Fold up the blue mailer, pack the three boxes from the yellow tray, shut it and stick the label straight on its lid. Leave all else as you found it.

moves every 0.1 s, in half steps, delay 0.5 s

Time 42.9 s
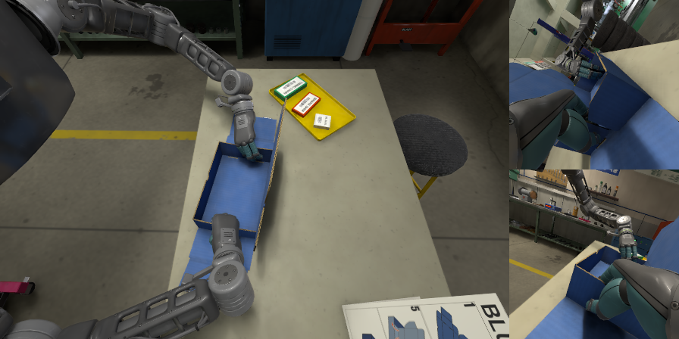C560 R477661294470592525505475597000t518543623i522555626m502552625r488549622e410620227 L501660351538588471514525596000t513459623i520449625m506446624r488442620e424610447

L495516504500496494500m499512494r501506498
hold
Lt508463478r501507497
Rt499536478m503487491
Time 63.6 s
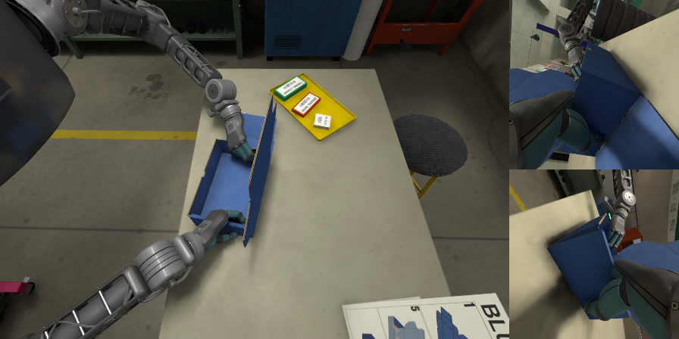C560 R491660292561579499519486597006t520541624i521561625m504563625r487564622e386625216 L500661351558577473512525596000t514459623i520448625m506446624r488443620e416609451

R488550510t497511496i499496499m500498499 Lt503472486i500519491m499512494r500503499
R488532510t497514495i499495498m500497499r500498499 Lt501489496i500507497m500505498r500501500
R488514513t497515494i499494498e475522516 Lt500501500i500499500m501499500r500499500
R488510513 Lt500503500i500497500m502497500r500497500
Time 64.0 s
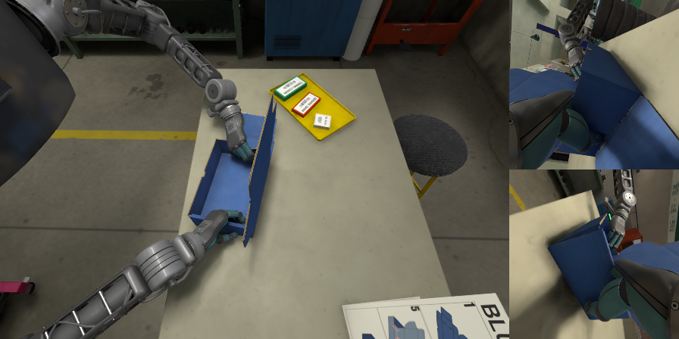C560 R491660292561579499519486597006t520541623i521561625m504563625r487564622e386625216 L500661351558577473512525596000t514459623i520448625m506446624r488443620e416609451

Lt500505500i500496500m501496500r500495500
Lt501516500i500483500m500488500r500484501
Lt501516501i501484500m499487501r500487501
Lt501511501i501489500m499491501r500494501
Lt502507501r500502500
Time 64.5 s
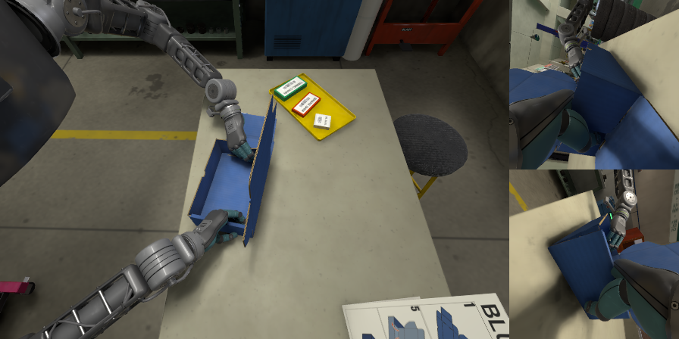C560 R490660292561579498519488597006t520541623i521561625m504563625r487564622e385626217 L500661351558577473512525596000t514460624i520446625m505445624r488442620e416609451

Lt502506501m499499500
Lt502506501r499501500
Lt502507501i500501500
L497500508500500503500t503507501
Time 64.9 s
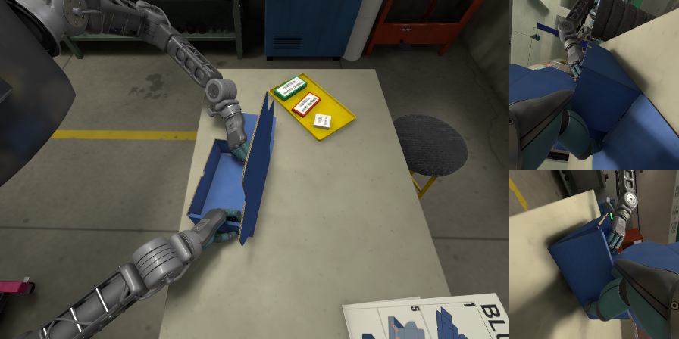C560 R490659292563578498518488598006t520542623i521561625m504563625r487564621e384626217 L500661351558577473512525596025t513472623i520431625m505432625r488428621e416609451

R492516509 L497490508501502507500
R494516508 L495472510502506514500t503506501
R497514505 L497452508502508524500t502504501
R500514503 L500438506504510533500t499498500
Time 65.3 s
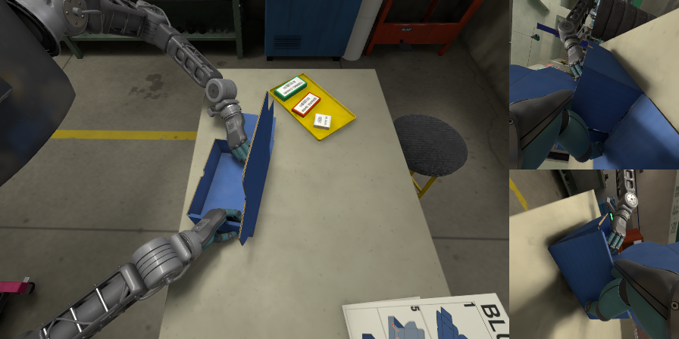C560 R490659292563578498518488598006t520542623i521561625m504563625r487564621e384626217 L500661351558577473512525596028t514474624i521430625m504431625r487430621e416609451

L504434505504512539500t498496500
R501514502 L504440505503510537500
L504454505503508529500t499497500
L501472502503504519500
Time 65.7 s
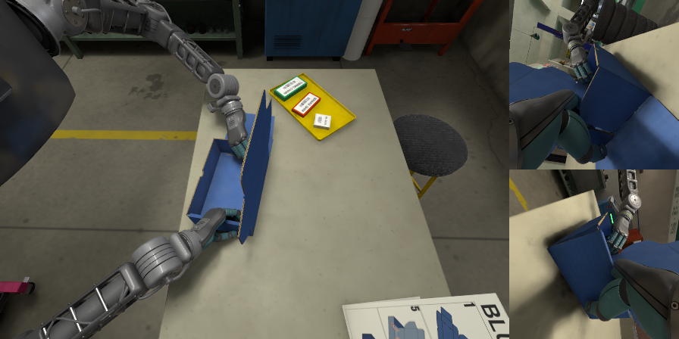C560 R490659293563577498518488598005t519542623i521562625m504563625r487565622e384626217 L500657352553580472513525596034t517480625i521431625m504431625r487430621e417608451

L501488502502502509500
hold
hold
hold
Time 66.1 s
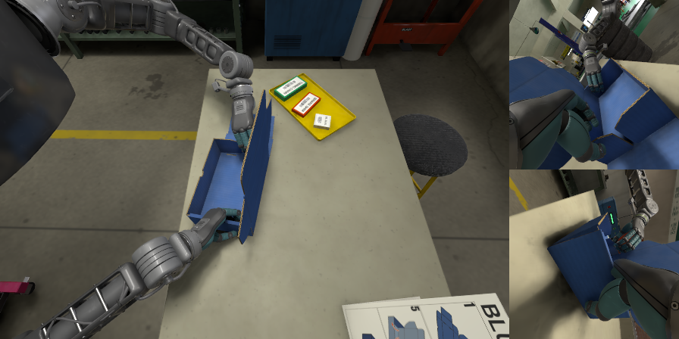C560 R490659293563577498518488598005t520542623i521562625m504563625r487565622e385626216 L499645352529591472513525596031t515477625i521431625m504431625r487430621e426603451

hold
hold
L498500504
hold
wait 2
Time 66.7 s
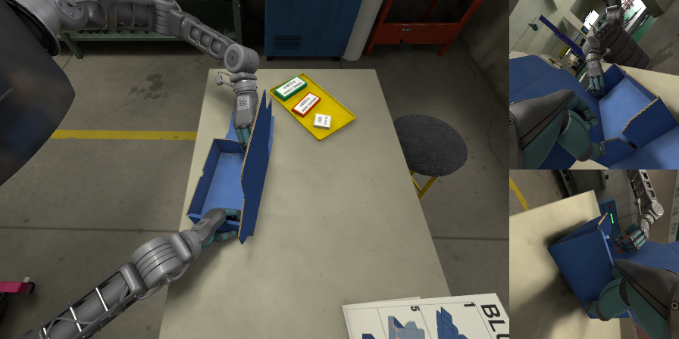C560 R490659293564577498518488598005t520542623i521562625m504563625r487565622e385626216 L499643352524593473513525596029t515476625i521431625m504431625r487430621e429603450

R501514502496502495500 L499498527494504508500
R501514502499502498500 L500494558487510519500
R503516500498502501500 L501486597479514528500
R503514500500500503500 L502482616473518533500
R503514500500500503500t497512495 L504490628470518533500e497498503
R503512500500500503500 L507506625471516527500e505506493
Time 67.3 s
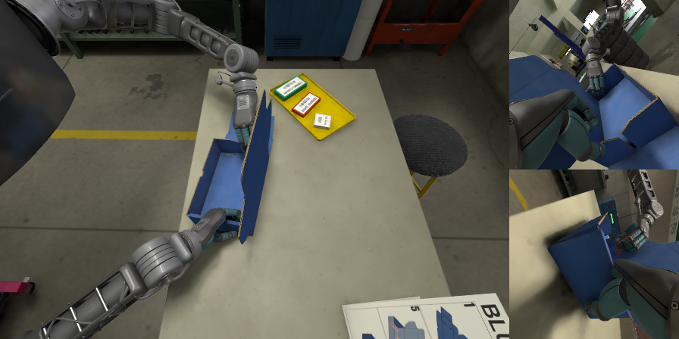C560 R490659293564577498518488598005t520542623i521562625m504563625r487565622e385626216 L499643353524593473513525596029t515476625i521431625m504431625r487430621e429603450

L511532614476510518500
L514554596481504508500
L509572560485500505500
L505576527490500503500
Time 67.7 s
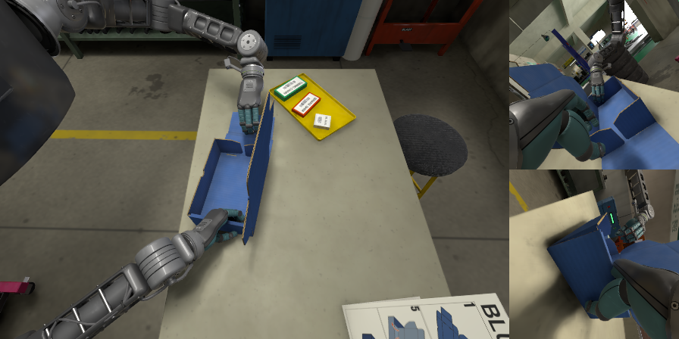C560 R490660293560580499518488598005t520542623i521562625m504564625r487565622e386625217 L499641368505591460516539591029t515476625i521431625m504430625r487430621e426601452

L499566496494500502500
L497546479
L493518464
L492496457e494502502
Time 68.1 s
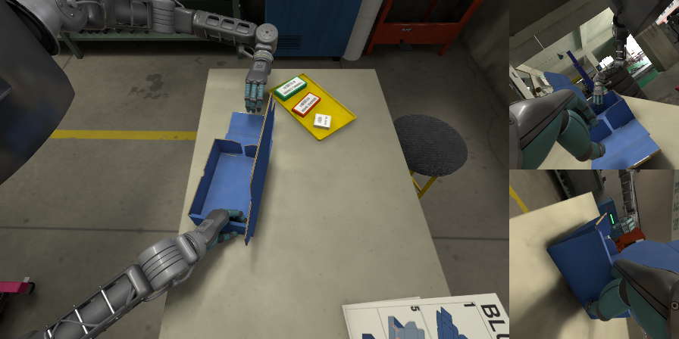C560 R490660293558582500518487598005t519542623i520562625m504563625r487565621e387625217 L500645390490582444516557581029t515476625i521431625m504430625r487430621e427604450

L492470454e492490512
L494452456503500500500
L492442454503500500500
L492440454504500499500
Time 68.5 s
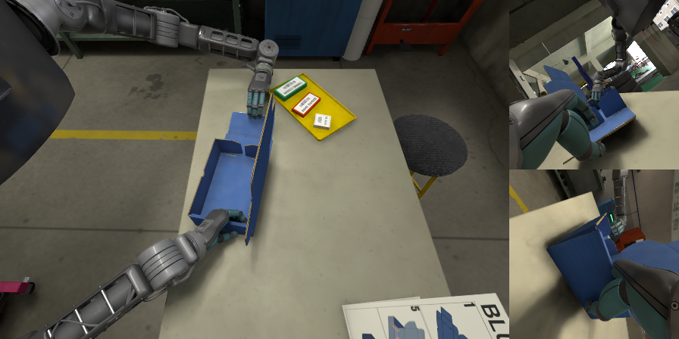C560 R490660293558581500518488598005t519542623i520562625m504563625r487565621e387625217 L500658390489579439515562577029t515476625i521431625m504430625r487430621e428612444

L491444450504500499500
L491450447506500498500t501498499
L491456440507500499500t501497499
L491460437507500499500t501496499
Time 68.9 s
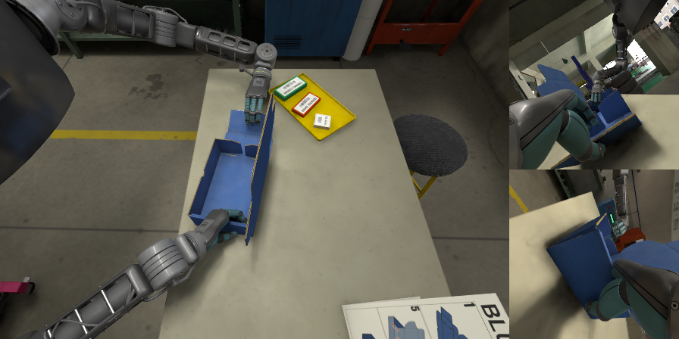C560 R490660293558581500518488598005t519542623i520562625m504563625r487565621e387625217 L499653383489579440515561578031t515477625i521431625m504430625r487430621e427610446

L488468434507500499500e514494498
L487476432506500498500e516498494
L487486429504500499500e518506487
L488490434504500499500t500498500
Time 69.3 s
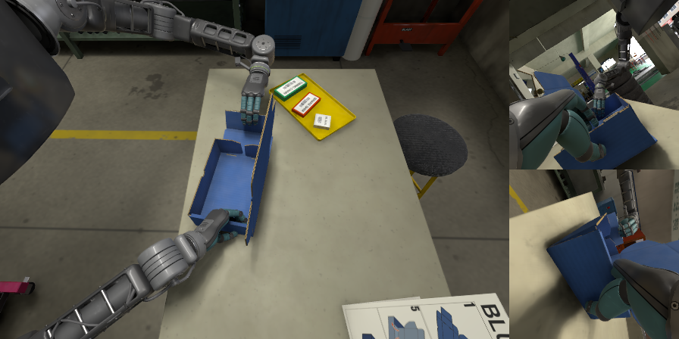C560 R490660293558581500518487598005t519542623i520562625m504563625r487565621e387625217 L497642373489582444516557580032t515478625i521431625m504430625r487430621e427607448

L493488464500500500500
L501480504496500501500t499498500r501502500
L511476559491500502500
Rt499512495i500492497m500496498 L518474598488500502500
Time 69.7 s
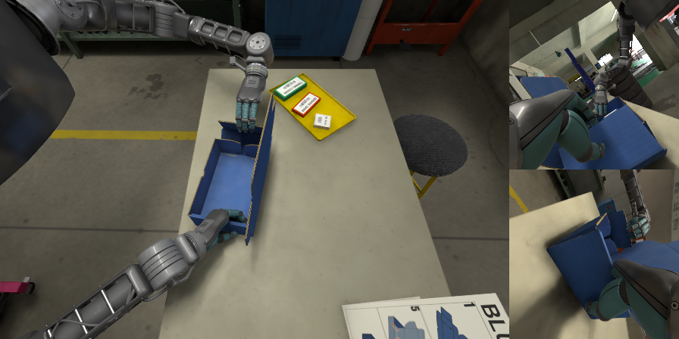C560 R490660293558581500518488598005t519542623i520562625m504563625r487565621e387625217 L494635359490585449517552584029t515476624i521431625m504430625r487430621e430606447

L523484625486500502500t500499500e475474529
L522496631487500503500e480478522
L519504612491500502500t500501500e490484513
L515506582493500501500t500502500e497492505
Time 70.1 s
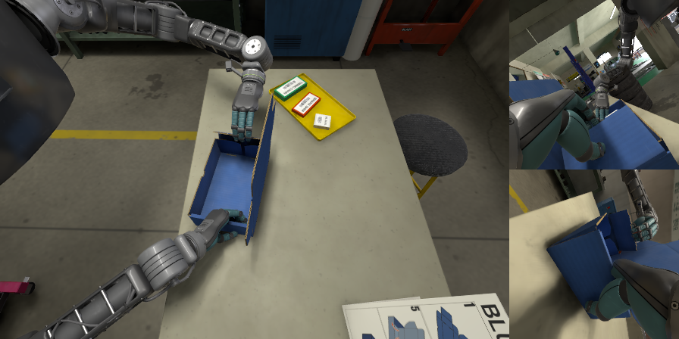C560 R490660293558581500518488598005t519542623i520562625m504563625r487565621e387625217 L493632353490586449516552584029t515475624i521431625m504430625r487430622e431606446

L509504545
L503502519
L501500504
hold
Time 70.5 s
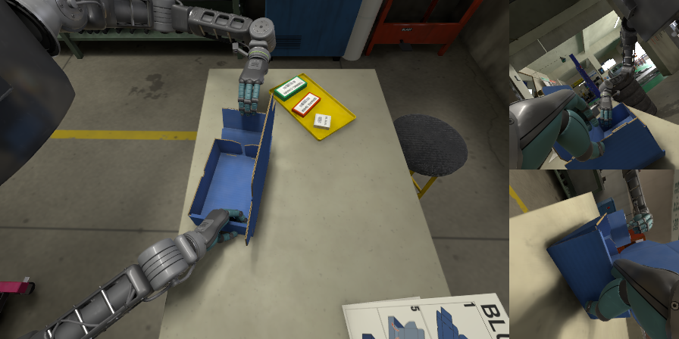C560 R490660293558581500518487598005t519542623i521562625m504563625r487565621e387625217 L497629374489581442515559579028t515474624i521431625m504430625r488431622e427602451

hold
L503514513497500500500
L508532528493500501500
L511558543488500502500
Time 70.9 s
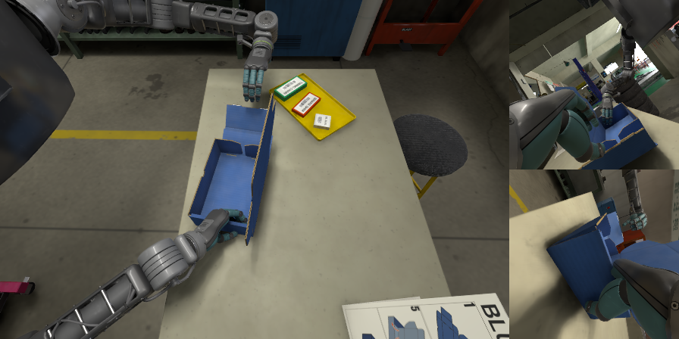C560 R490660293558581500518487598005t519542623i521562625m504563625r487565621e387625217 L499629385489578439515562577030t515476624i521431625m504430625r488431622e426601452

L512576548487500503500
L509590532
L506590508
L503578482
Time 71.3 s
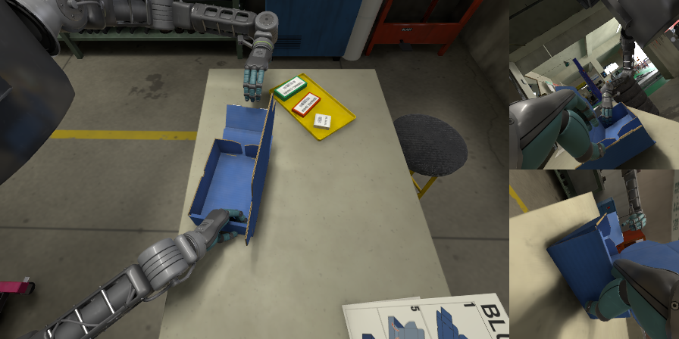C560 R490660293558581500518487598005t519542623i521562625m504563625r487565621e387625217 L500631387489578438515563576030t515476624i521431625m504430625r488431622e426601452

L501556467503500500500e509520479
L498520457507500499500e497504500
L497484453512500498500
L491464450512500498500
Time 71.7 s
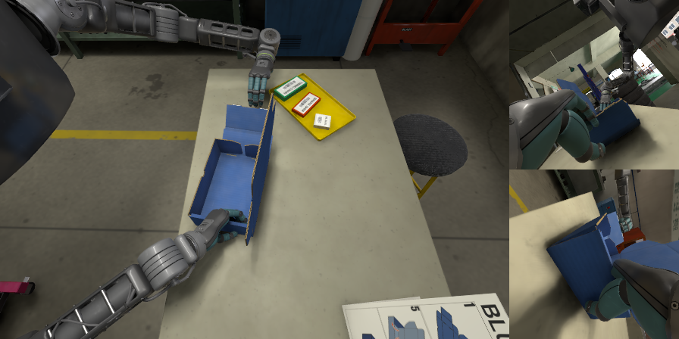C560 R490660293558581500518488598005t519542623i521562625m504563625r487565621e387625217 L502648393487573433514568572030t515476624i521431625m504430625r488431622e430610444

L490460445510500497500
L489462441509500498500
L489466438509500498500
L488472437512500498500
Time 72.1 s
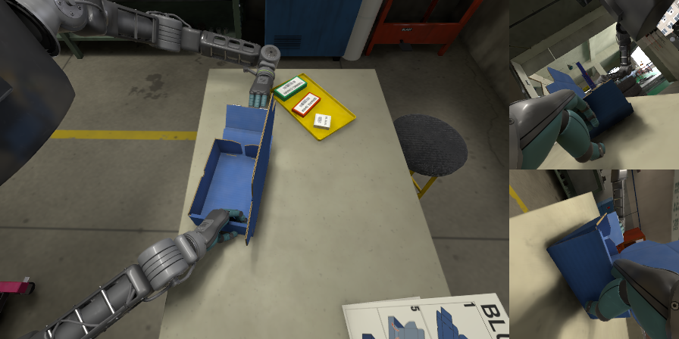C560 R490660293558581500518487598005t519542623i521562625m504563625r487565621e387625217 L502655386487575435514566573030t515476624i521431625m504430625r488431622e430613442

L490478435513500497500e505490503
L490486435516500497500e511488501
L490494435520500496500
L489504441530498495500
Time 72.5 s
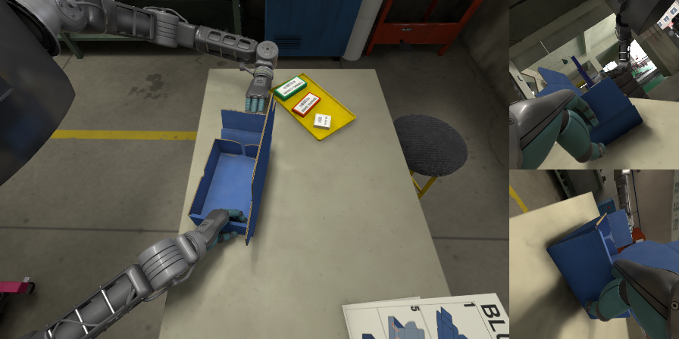C560 R490660293558581500518487598005t519542623i521562624m504563625r487565621e387625217 L500647376489580441515561578030t515476624i521431625m504431625r488431622e428611445

L491510450537498494500
L493518461536500493500i500494502
L494522471527500495500i501491503m500497502
L495518485516500497500i501491502
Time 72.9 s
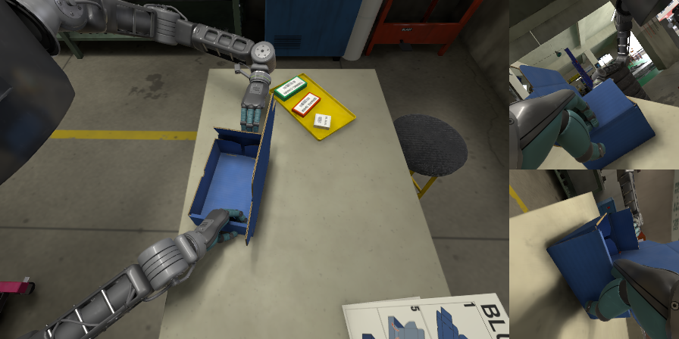C560 R490660293558581500518488598005t519542623i521562624m504563625r487565621e387625217 L497644363490585449517552584029t515476624i521432625m504431625r488431622e429609445

Li500498500m500499501
L500506503503500500500i500501499
hold
Li500502500
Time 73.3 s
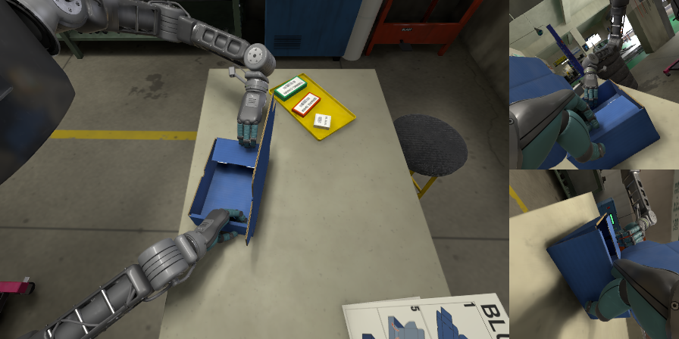C560 R491660293558581500518487598005t519542623i521562624m504563625r487565621e387625217 L496645354495596471518529594029t515476624i521431626m504431625r488431622e435606444

hold
hold
L497510503502498490500
L498514501503496479500
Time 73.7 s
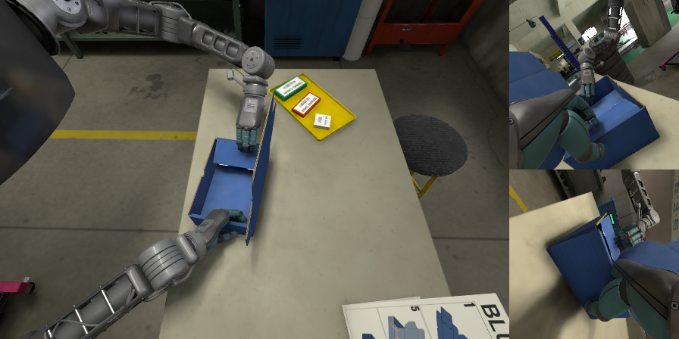C560 R490660293558581500518487598005t519542623i521561624m504563625r487565621e387625217 L496646354496596474518526595030t515476624i521429625m504430625r488431622e435606444

L497522503504492465500
L498524501504492455500m500501500
L500526503503490451500m500501500
L503528503497490450500
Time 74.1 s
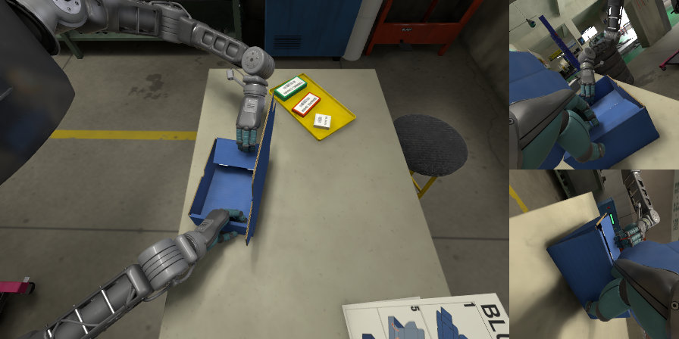C560 R491660293558581500518487598005t519542623i521561624m504563625r487565621e387625217 L496646354496596474518526595030t515476624i521431625m504430625r488431622e435606444

L504530505493490451500
L504530505490490451500i499499500e454492520
L505532506489492457500
L505534509489492462500
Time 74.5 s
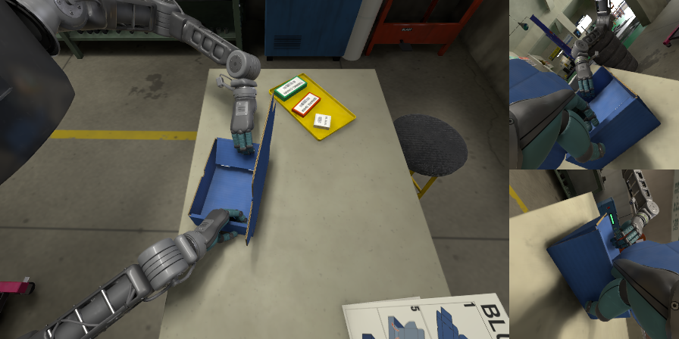C560 R490660293558581500518487598005t519542623i521561624m504563625r487565621e387625217 L496649353522595476519520596029t515476624i521432625m504430625r488431622e430603449

L508536509491494474500
L508536509493494482500
L505532503i501502500
L500524494
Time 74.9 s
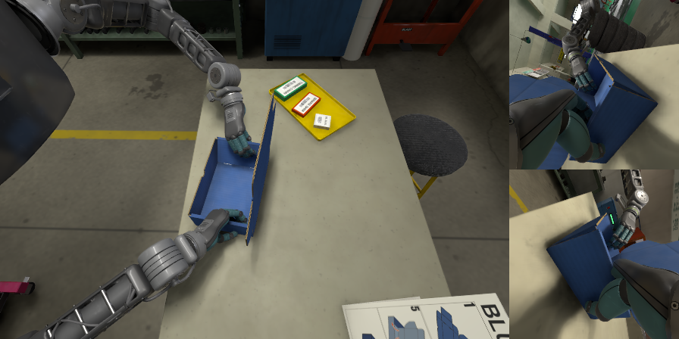C560 R490660293558581500518487598005t519542623i521562624m504563625r487565621e387625217 L497653353552581472519520596030t515476624i521430625m504431626r488431622e421601454

L499520490503500503500
L498518488505502506500e521500497
L502510493511504519500i500502500m500500499
L506502500519506531500
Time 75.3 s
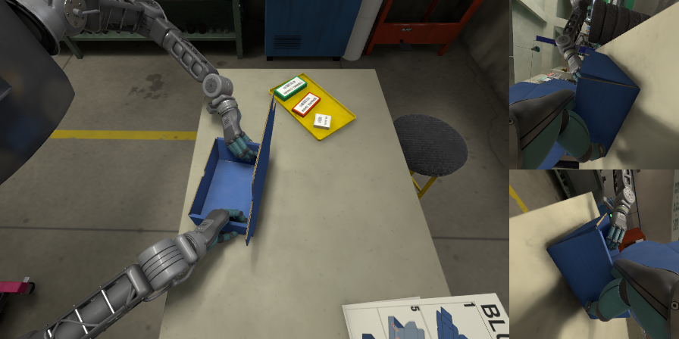C560 R490660293558581500518487598005t519542623i521561624m504563625r487565621e387625217 L499659353566569469519525595031t515476624i520429625m504430626r488431622e414606453

L511500509524506540500
L510504515525506542500t501498500
L509506513521504537500m500500501
L506506510516504528500
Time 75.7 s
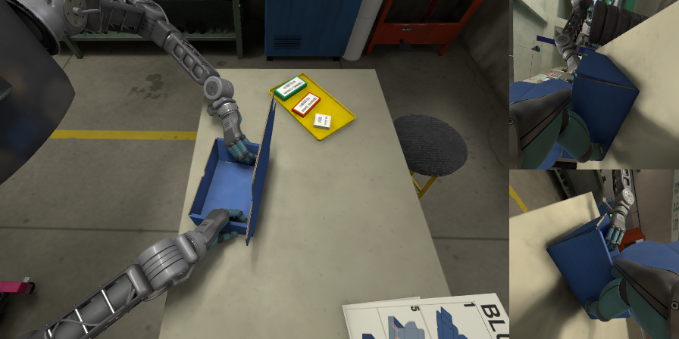C560 R490660293558581500518487598005t519542623i521561624m504563624r487565621e387625216 L498660351560574469520524595031t514477624i521430625m504431625r488431622e417606452

L503508510510502518500
hold
Li500505499m500502500r499500500
Li500506499m500503500
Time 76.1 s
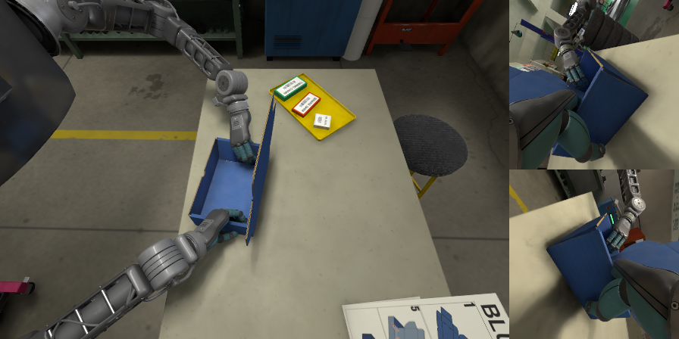C560 R491660293558581500518487598005t519542623i521561624m504563624r487565621e387625217 L499660353540589479519515597031t515476624i521429626m504430625r488431622e425605450

hold
Lt500496500i500503499m500501500
Li500502500
Lt500496500m501500500
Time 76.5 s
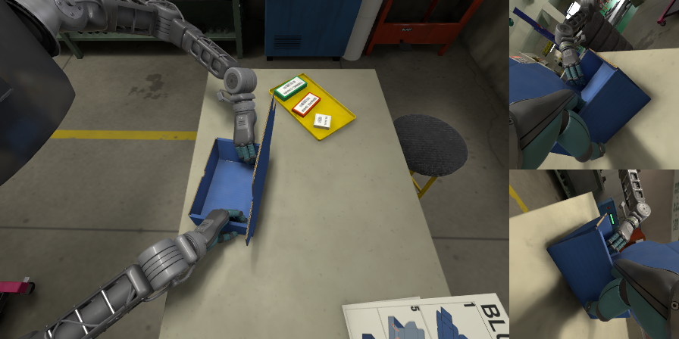C560 R490660293558581500518487598005t519542623i521562624m504563625r487565621e387625217 L499660353530594483519512597031t515475624i521428626m504429625r487430622e430606447

Lt500496500i500501500
Lm500500501
L501508507t500497500
Lt500497500
hold
Lt500497500
Lt500501500m500501500
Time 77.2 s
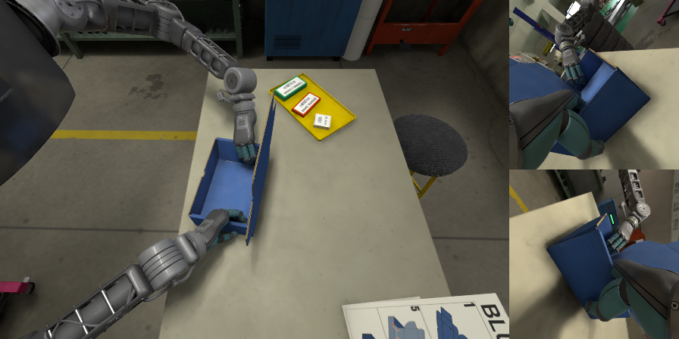C560 R491660293558581500518487598005t519542623i521562624m504563625r487565621e387625217 L499660353530594483519512597028t515471624i521427626m504428625r487429622e430606448

Lt501486495i500511497m500506498r501503499
Rt500513496 Lt503471487i500520495m501510497r501505499
Lt505462479i500526492m501514496r501507498
Lt505463480
L500508506498500501500
L501508507491500502500
L499508508487500503500
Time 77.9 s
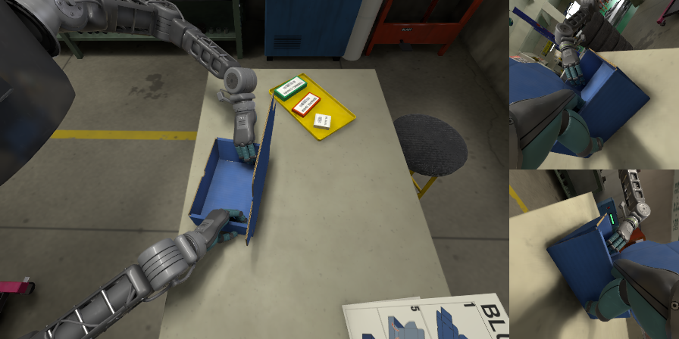C560 R491660293558581500518487598005t519542623i521562624m504563625r487565621e387625217 L499660353530594483519511597023t515466624i520427625m504428625r487430621e430606447

L499508508484498503500
L501508507487498503500
hold
Lt506466482m500514495
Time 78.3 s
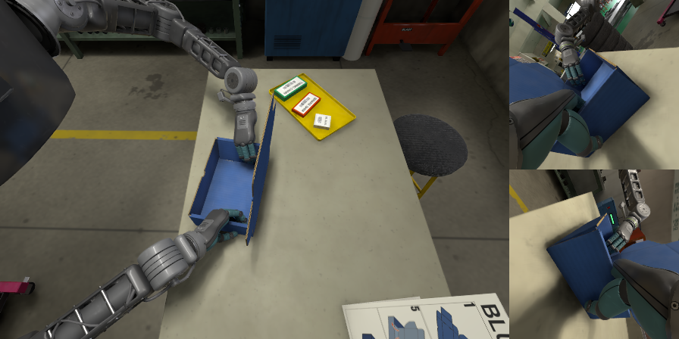C560 R490660293558581500518488598005t520542624i521562624m504563625r487565621e387625217 L500660354530594481520514597020t516464623i521428625m504429625r488430621e429606448

hold
hold
Lt505473487i499521494m500511497r500505499
L501506504500500500500t504480492i499516496m500508498r500504499
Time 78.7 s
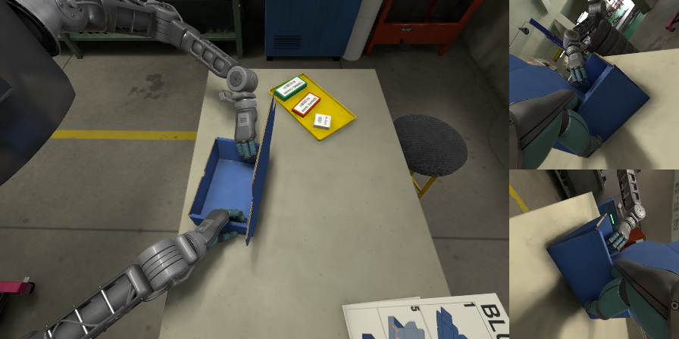C560 R490660293558581499518488598005t520542624i521562624m504563625r487565621e387625217 L500661354528592473519522596019t515463623i521428625m504428625r488429621e427607448

Rt499513495m500497500 L500506503509500498500t503487495i499512497m500506498r500503499
L498504501517498496500t502491497i499510498m500505498r500502500
L499504498523498496500t502494498i500508498m500504499r500503499
L499506498524500498500t502495499i500507499
L499506498526500496500t502496499i500506499m500503500r500502500
L498506501526500496500i500505499m500502500r500500501
L500508503t501495499
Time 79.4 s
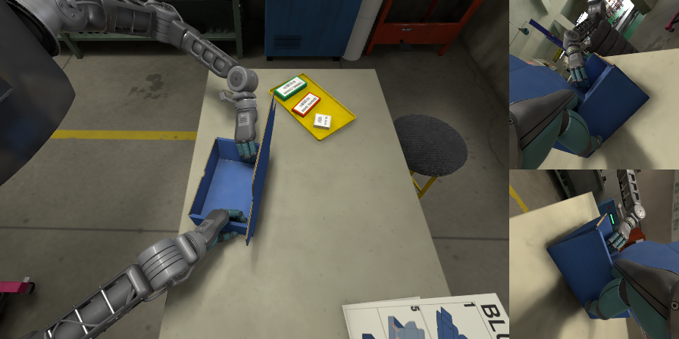C560 R490660293558581499518488598005t520542624i521562624m504564625r487565621e387625217 L500661354529593476520518596021t515464623i521428625m504428625r488429621e428606448

L500508506507500499500t500495499i500504500m500500501
Lt500495499i500503500r500501500
hold
L500510506503500500500t500496499
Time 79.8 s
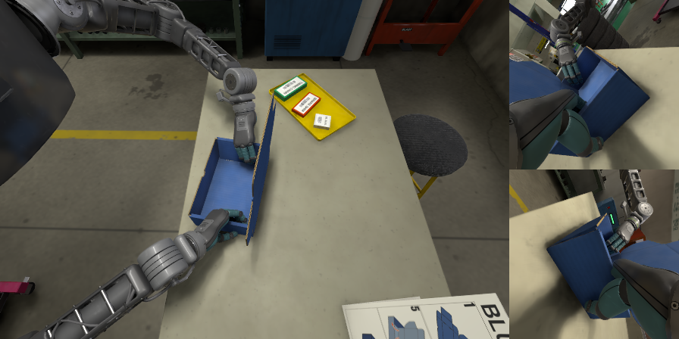C560 R490660293558581499518488598005t520542624i521562624m504564625r487565621e387625217 L500660353532594492519502598022t516466624i521428625m504429624r488431621e432606446

hold
Lt499496499r500501500
Lt500486495i500509498m500503499r500502499
Lt502473488i500517496m501507498r500504499
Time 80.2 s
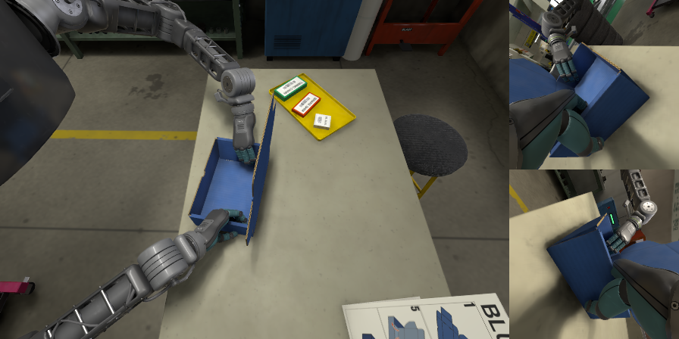C560 R490660293558581499518488598005t520542624i521562624m504564625r487565621e387625217 L500660353533594496519498598023t516467624i520428625m504429625r488431622e433606446

Lt504462479i500524493m501511497r500506498
hold
L500508506500500500500
Rm500496498r501497499 L498508507496500501500
L499508508491500502500
L499508508490500503500
L499508508490500503500
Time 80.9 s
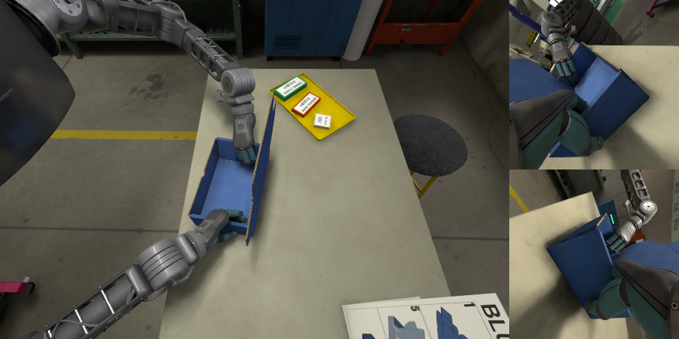C560 R490660293558581499518488598005t520542624i521562624m504564625r487565621e387625217 L500660353533594496519498598020t516465624i521429625m504430624r487432621e433606446

L499508508488500502500
L499508508488498502500
L499506508487498503500t504466481i499525492m500512496r501507498
L499506508487500503500
